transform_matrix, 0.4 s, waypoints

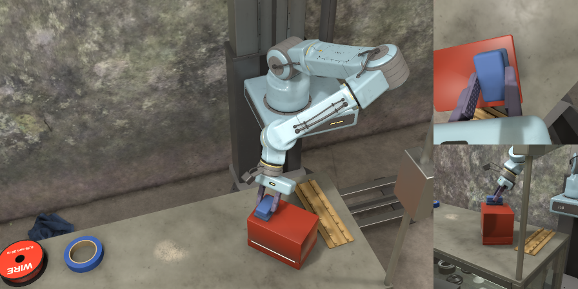R 492 -239 154, 34 -37 -86, -74 -68 0, 35. Camera 1367 -521 1250, -71 14 -69, 25 96 -7
matrix: 0.585 -0.737 0.339 0.492 -0.637 -0.676 -0.371 -0.239 0.502 0.001 -0.865 0.154; gripper: 0.035

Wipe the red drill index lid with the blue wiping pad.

matrix: 0.586 -0.737 0.337 0.527 -0.637 -0.676 -0.371 -0.203 0.501 0.003 -0.865 0.151; gripper: 0.026
